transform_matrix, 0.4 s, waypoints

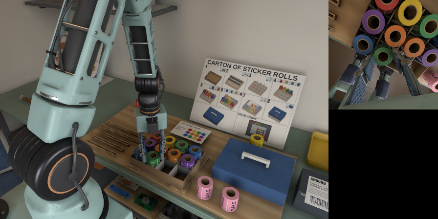R 377 62 88, 0 0 -100, 73 -68 0, 47. Base. Camera -111 -341 664, 69 49 -53, 57 -82 -3
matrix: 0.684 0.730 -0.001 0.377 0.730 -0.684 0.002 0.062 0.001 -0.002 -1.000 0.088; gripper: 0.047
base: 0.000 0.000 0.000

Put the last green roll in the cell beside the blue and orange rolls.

matrix: 0.684 0.729 0.001 0.377 0.729 -0.684 0.002 0.062 0.002 0.000 -1.000 0.081; gripper: 0.035
